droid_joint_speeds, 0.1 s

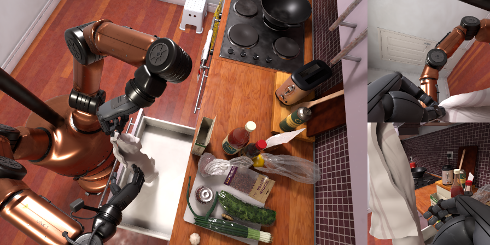R joints -34 55 -13 49 -124 -96 148, 399 187 1203, -80 17 -57, 18 98 4, 46, tips 13 10 104, 18 68 105, 4 68 105, -10 69 102. L joints -45 4 -60 63 44 115 -114, 344 226 1369, 34 -35 -87, 36 91 -23, 0, tips 17 -32 105, 14 -44 106, 5 -38 53, -9 -36 47. Torso joints 94. Camera 549 261 1833, -29 24 -93, 52 85 6

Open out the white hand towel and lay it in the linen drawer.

[-0.14, -0.25, -0.02, 0.61, -0.01, 0.26, -0.23, 0.43, 0.000, 0.000, 0.000, 0.000, 0.000, 0.000, 0.000, 0.000, 0.000, 0.000, 0.000, 0.000, -0.01, -0.01, 0.01, 0.01, -0.01, -0.01, 0.01, 1.00, 0.000, 0.000, 0.000, 0.000, 0.000, 0.000, 0.000, 0.000, 0.000, 0.000, 0.000, 0.000, 0.000]
